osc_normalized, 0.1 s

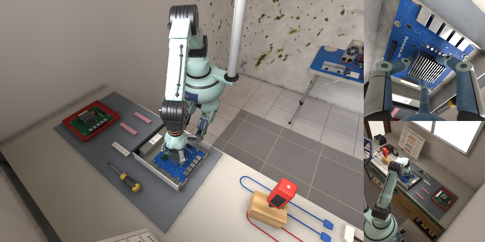R 504 277 48, 1 1 -100, 100 0 1, 49, tips 0 -31 145, 30 18 146, -27 16 146. Base. Camera 823 570 703, -54 -44 -72, -61 79 -3

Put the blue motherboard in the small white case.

[0.000, 0.000, -0.002, 0.000, 0.000, 0.000, 0.52, 0.000, 0.000, 0.000, 0.000, 0.000, 0.000, 0.000, 0.000, 0.000, 0.000, 0.000, 0.000]
